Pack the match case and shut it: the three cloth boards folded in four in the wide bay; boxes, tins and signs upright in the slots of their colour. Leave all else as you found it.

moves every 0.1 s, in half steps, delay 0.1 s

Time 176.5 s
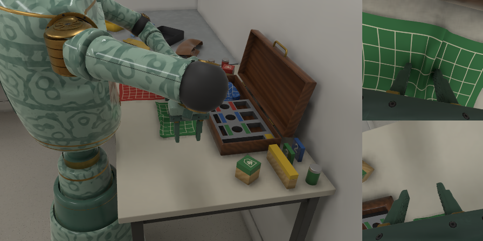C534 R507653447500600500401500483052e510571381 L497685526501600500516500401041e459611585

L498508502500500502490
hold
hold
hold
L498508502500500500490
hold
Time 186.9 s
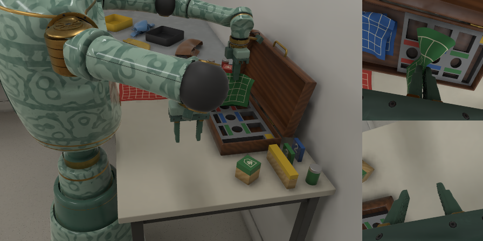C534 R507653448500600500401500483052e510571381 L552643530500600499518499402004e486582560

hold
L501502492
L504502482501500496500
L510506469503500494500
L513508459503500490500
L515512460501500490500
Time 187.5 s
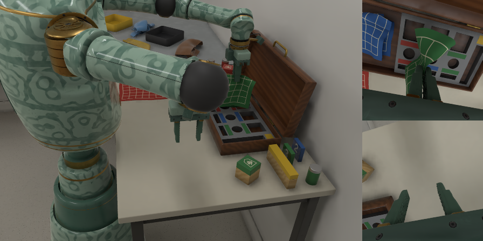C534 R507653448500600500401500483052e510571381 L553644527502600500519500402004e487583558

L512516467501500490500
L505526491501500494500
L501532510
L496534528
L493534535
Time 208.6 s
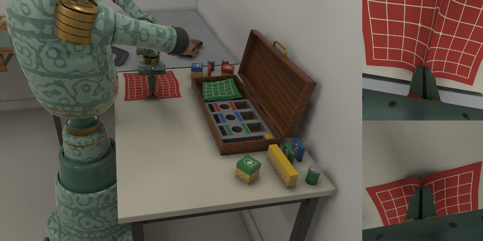C534 R472675567500600500401501485003e498594504 L462674622500600500401500485003e410585660

R500440498 L500440500
R502440498 L500440498
R502440496 L502440496
R507442493e514470488 L509442495
R509442489 L511442491
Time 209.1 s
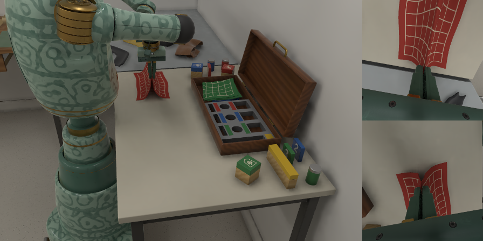C534 R473661567500600500401500485003e500586503 L462660622500600500401500485003e407580661

R513444490 L511444489
R511448489 L511448491
R507462491 L509460493
R505474495 L507474495
hold
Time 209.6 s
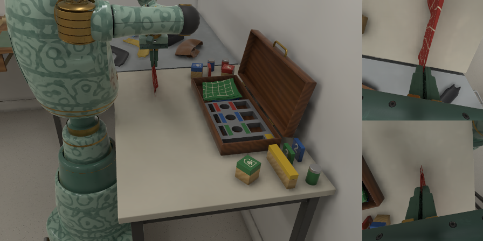C534 R475647565500600501401500485003e504578500 L465647620500600500401500485003e408577661

L500496500
R500500500
hold
hold
hold
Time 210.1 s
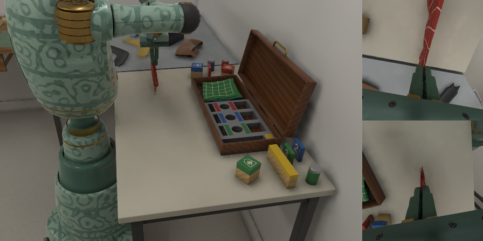C534 R476646564500600500401500485003e504577499 L466645619500600500401500485003e408576661

hold
hold
hold
hold
hold
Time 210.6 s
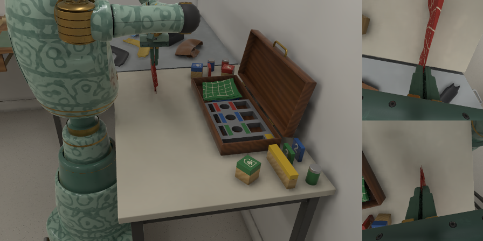C534 R476646564500600500401500485003e504577500 L466645619500600500401500485003e408576661

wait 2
R505496493 L507496493
R514494486 L514494486e522494499
R527490475 L527490475
R539486467 L537484466
R546484460 L544482459
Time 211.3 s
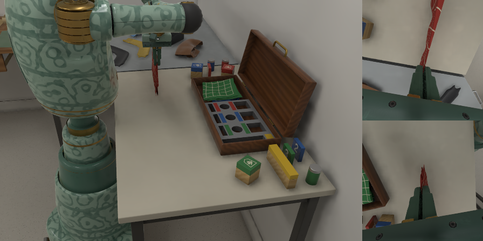C534 R480644561500600500401500485003e505576496 L470644616500600500401500485003e413576661

R546482458 L546482458
R546482458 L546482458
R546482460 L546482458
R546482460 L546482458
R546482458 L546482458
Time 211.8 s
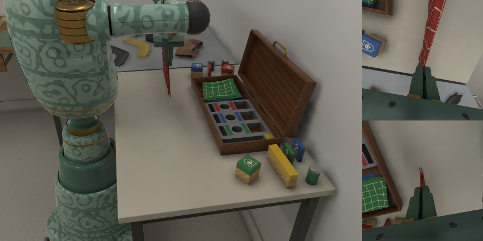C534 R493639549500600500401500485003e510571480 L483639604500600500401500485003e433576655

R548484460 L548484460
R549486462 L549486462
R551490464 L551488464
R553494465 L551490464
R553494467 L553494465
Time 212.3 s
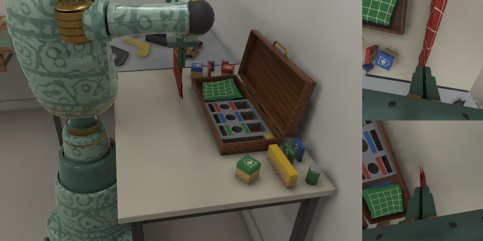C534 R506637539500600500401500485003e511567469 L496636594499600500401499485003e448575647

R553494467 L553494465
R555494467 L553494465
R555494467 L553494465
R552496468 L553496467
R552498468 L552498468
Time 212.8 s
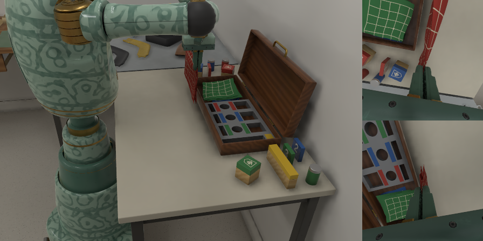C534 R519635531500600500401500485003e511566462 L508635586499600500401499485003e458575639

R550508472 L550508472
R545518478 L543520477
R528530484 L528532484
R510538487500500498500 L510538487501498496500
R485544488501500496500 L485542490
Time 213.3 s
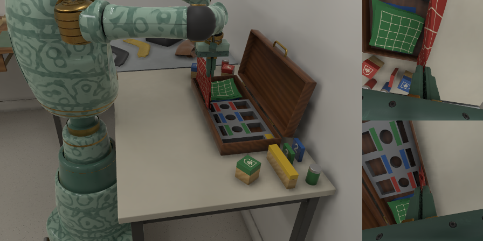C534 R529640525500600500401500485003e511567458 L519640580499600500401499485003e466577628

R469542490501500494500 L467542490501500494500
R459544491501500494500 L459544493
R457544492 L457544492499500494500
R455544492501500496500 L455546492
R455544492501500496500 L453544492501500496500
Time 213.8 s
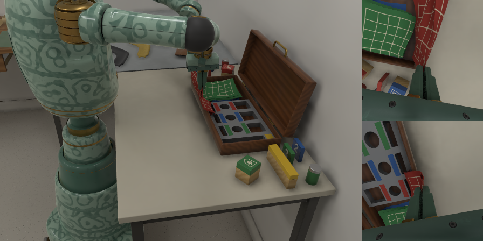C534 R520653522504600500401504485003e510575454 L509653577504600500401504484003e462586632

R453542492501500494500e495534489 L453542492501500494500
R453540492501500494500e495534491 L453540492501500494500
R451540492503500494500e496528498 L451540492501500494500
R453540492501500494500e496528498 L452540494501500494500
R451540492501500494500e496530501 L453540492501500494500
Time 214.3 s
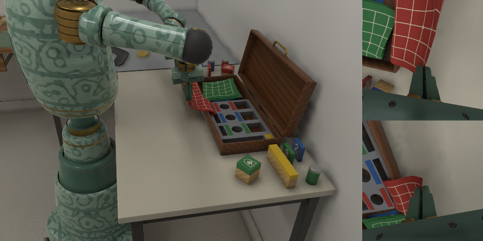C534 R508663521509600501402509485003e510581453 L498662576509600501402509484003e458591635

R453538492501500494500 L453540492501500494500
R451540492501500494500 L451540492501500494500
R451540492501500494500 L450540494501500494500
R451538492501500494500 L451538492501500494500
R453538492501500494500 L453538492501500494500
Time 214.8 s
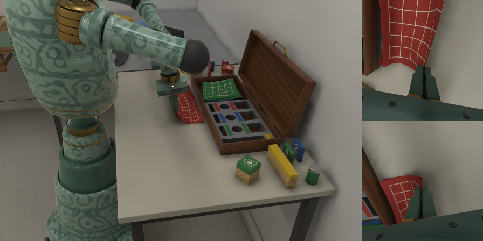C534 R496673519514599502402514485003e508589455 L486673574514599502402514484003e452598637

R453538492501500494500 L453538492501500494500
R457534492501500494500 L457536492e507500495
R467526494 L467528494501502496500e526476489
R478518495500500498500 L480516495e530470488
R490508499 L488506498e517482492
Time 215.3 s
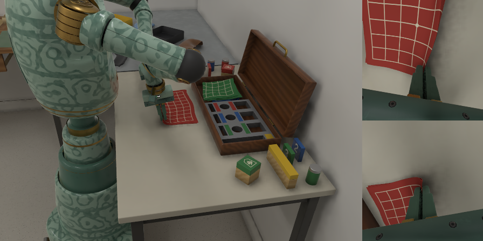C534 R486682517518598503403519485003e506597458 L476682572519598502403519485003e452600636

Le506494497
hold
L500500500
R500500498
hold
R500500500500500500510 L500498500500500500510
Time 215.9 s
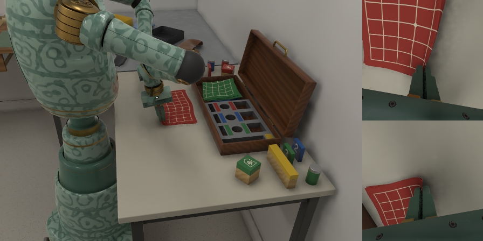C534 R485683517519598502403519485003e506598458 L475682572519598502403519485003e454598635

R500498500
hold
hold
R496492499500500500522 L496492499500500500522
R492478499 L492478499
